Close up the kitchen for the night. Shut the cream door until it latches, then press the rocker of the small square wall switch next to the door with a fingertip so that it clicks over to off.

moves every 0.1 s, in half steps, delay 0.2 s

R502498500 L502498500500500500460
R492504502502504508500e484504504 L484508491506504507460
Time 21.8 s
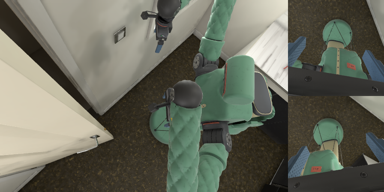C571 R542666377500600500498500600110e632608466 L548655285500600500498500600110e557647169

R475514508505510519500e479514515 L456522479514510515460
R463522511507516529500e469524526 L433534468521516520460
R457524510508520533500e460530532 L421538461524518525460
R455526510508520535500e457530528 L419540459525518527460
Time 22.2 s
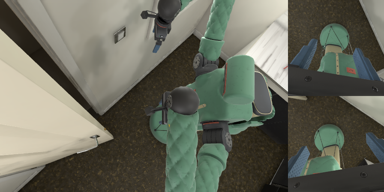C571 R539668379491600502503498600110e631609468 L542658283494600506503494600060e557652166

R456528512508518533500e472514511 L423540460525518527470
R458526514508518535500e489492490 L423540462525518527500
R460524511508520535500e490484484 L425538460525518527500
R458524514508520535500e470498493 L423538460525518527500
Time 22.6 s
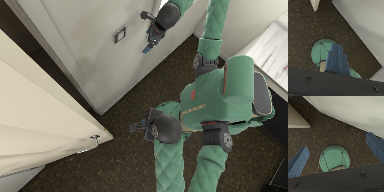C571 R528674381469594511518495598110e626615473 L524668275478594526519478596000e562670153

R453526517508520535500e465496492 L419540461525518527500
R454524521508518533500e461498493 L418540464522518526500
R454520523508518535500e454502494 L420540465524518525500
R458518524508518533500e458498489 L419540468525518527500
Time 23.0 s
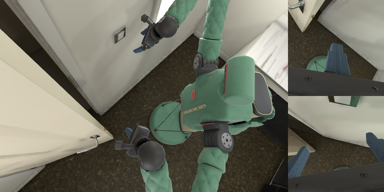C571 R519680384449583522533495594110e623614472 L507676266466582545536467587000e571688142

R464512523507516529500e460496487 L419538470525518527500
R477506518505512521500e465500492 L417540470520516522500
R490502511 L412542473513510513500
L410542482508504506500
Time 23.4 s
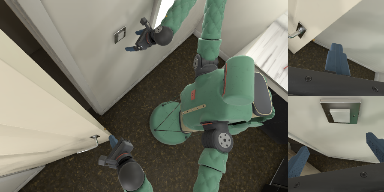C571 R510684388435569533545499589110e616614471 L489685259460566563554461575000e580702135

L414538491e463520517
L442524497
L475508500
L498498500
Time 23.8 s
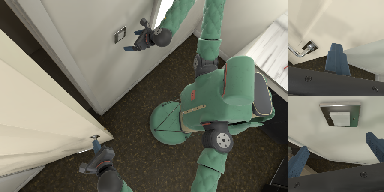C571 R509684389434567534546500589110e615614471 L471694255460561568558460571000e577708136

hold
R504498501
hold
hold
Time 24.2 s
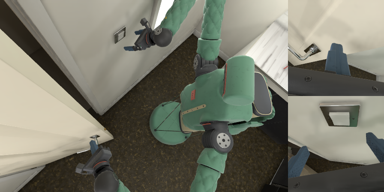C571 R509684389434567534546500589110e615614471 L469695255459561568558460571000e576709137

R501500506 L503494505
L504494507
hold
hold
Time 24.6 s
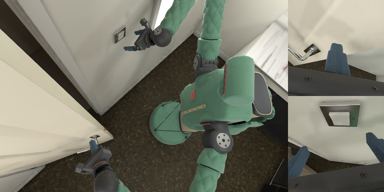C571 R509684389434567535546500589110e615614471 L469694255459561568558460571000e576709137

hold
L495496522
L486498544
L481500558
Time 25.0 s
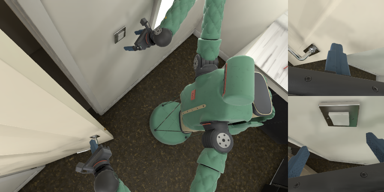C571 R509684389434567534546500589110e615614471 L469694255459561568558460571000e575709137

L478498556500498500500
L476496563500496502500
L469496579500496502500e432492544
L461496589500496502500e426488552
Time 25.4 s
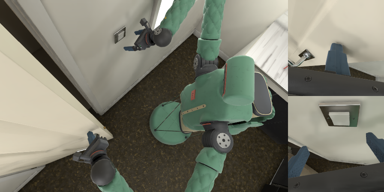C571 R509684389434567534546500589110e615614471 L465695266459561567557460571000e567708142

L456496592500496502500e420488562
L455498590500496500500e422494563
L455496589502496501500e425492567
L454496583502496501500
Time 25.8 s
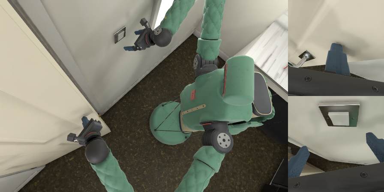C571 R509684390434567534546500589110e615615471 L456695284456561566556460573000e553706152

L452496577502496501500
L453496572500496502500
L456496566500496502500
L458496559500496502500e452494558
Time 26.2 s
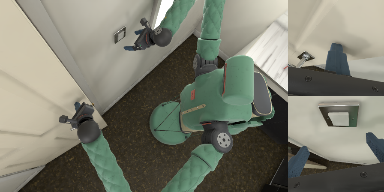C571 R509684390434567534546500589110e615615471 L447695299455560566554460574000e539704165

L461496552500496502500e457494555
L462496548500496502500e461492554
R504498499500500500460 L465498543502496500500
R503494497500500502460 L467496536
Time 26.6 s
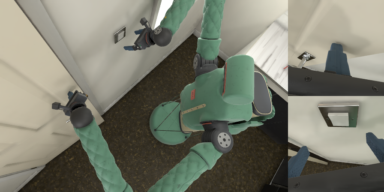C571 R509684390434567534546500589110e615614471 L436695314452560565552460575000e529702177

R501494498500500502460 L472494531500498502500
R503498497500500500460 L477498526500498502500
R503498497500500500460 L479496523
R503496497500500500460 L482498519
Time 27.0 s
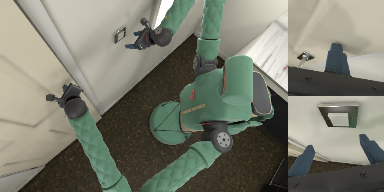C571 R509684390434567535546500589076e616615471 L429695322451559564551460576000e523701186

R503496497500500500460 L485496516500498502500
R503496497500500500460 L487496515
R501496498500500500460 L485496516
R500498500500500500470 L478496521
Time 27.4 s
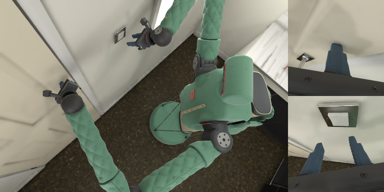C571 R509684390434567534546500589038e616615471 L425695325450559564550460577000e520700191

L475496524502498501500
L478496521
hold
hold
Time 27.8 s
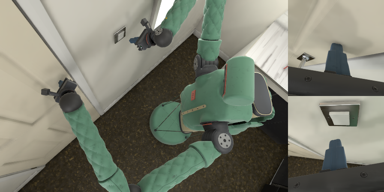C571 R509684389434567535546500589000e615615471 L424695327451560564550460577000e519700194

L502496501500500500514
L502496501500500500505
R504496499
hold
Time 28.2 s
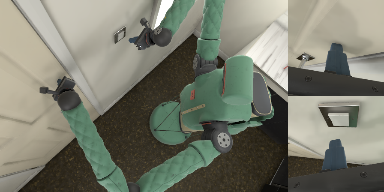C571 R509684390434567534546500589000e615615471 L422695329451560564550460577000e518700195

hold
L504496501
L504498499
R502498500 L505498497500500500540
R489506507 L520496481498500499540
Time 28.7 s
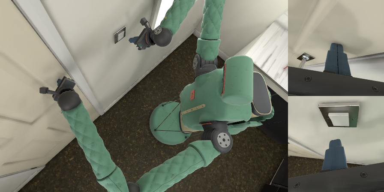C571 R509684390434567534546500589000e616615471 L422695328451560563550460577000e518700195

R471514515 L540490462497500497540
R458518522 L559480443494500493540
R456514525 L567472435489502488540
R465508525 L570462432487502487540e530466460
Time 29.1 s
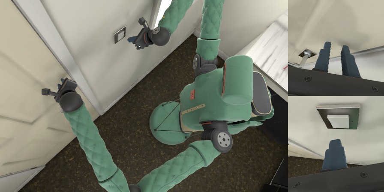C571 R506686392434567534546500589000e614616472 L426694325451561562549460577032e520700191

R476504522 L569458437487500487539
R483500516 L561458443489500486500
R487498513 L551464455491500488500
R490498509 L532474470494500493500
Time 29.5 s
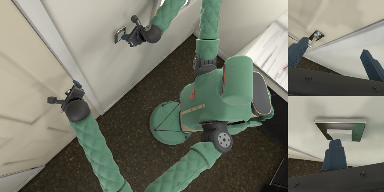C571 R498689397434567534546500589000e611619474 L439688312457570557546463580110e527693181

L513490487
hold
hold
hold
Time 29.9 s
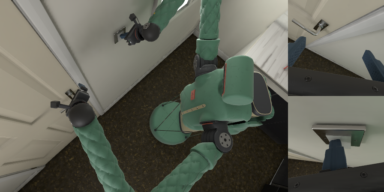C571 R496689399434567534546500589000e610620475 L446683306460574554544464582110e530690178

hold
L501496498
L503496495
hold
hold
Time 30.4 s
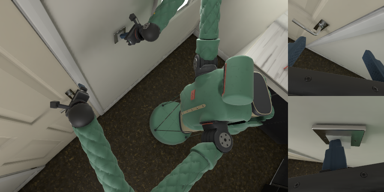C571 R496689399434567535547500588000e610620475 L446683306461574554544464582110e530690178

R498498500 L502498500
hold
R506496492500500500540
R526494471498500499540
R552486449495500495540
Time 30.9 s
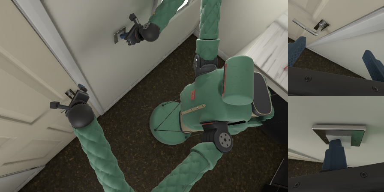C571 R496689399434567535547500588000e610620475 L446683305461574554545464582110e530690177

R571474434491500490540
R576464429489500488540e505476478 L507494496500500500500
R576458429487500487540
R569458437487500487540
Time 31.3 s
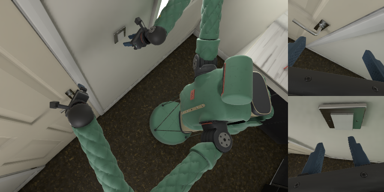C571 R506686389438572532547502588057e612616471 L446683305461574554544464582110e531690177

R556460448489500488524
R542466459491500490500
R523480476
R508492492498500499500
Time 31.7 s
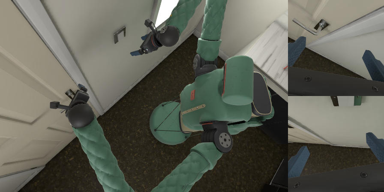C571 R519678376444579526547505588110e617611468 L446683305461574554544464582110e531690177

hold
hold
hold
hold
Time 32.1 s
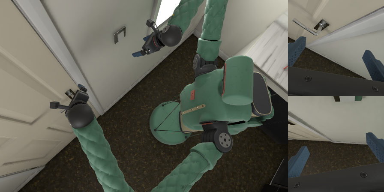C571 R521677375445580524547506588110e618610466 L446683305461575554544464582110e530690177

R505496497
R505494497
hold
hold
hold
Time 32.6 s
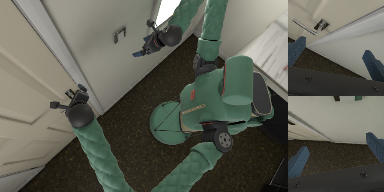C571 R521676374445580524547506588110e618610466 L446683305461574554544464582110e531690177

hold
hold
hold
hold
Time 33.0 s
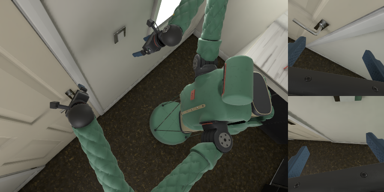C571 R521676374445580524547506588110e618610466 L446683305461574554544464582110e531690177

hold
hold
hold
hold
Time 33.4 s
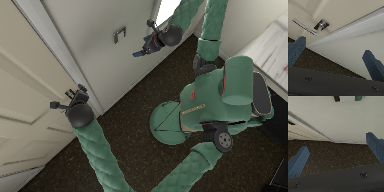C571 R521676374445580524547506588110e618610466 L446683305461575554544464582110e531690177

done
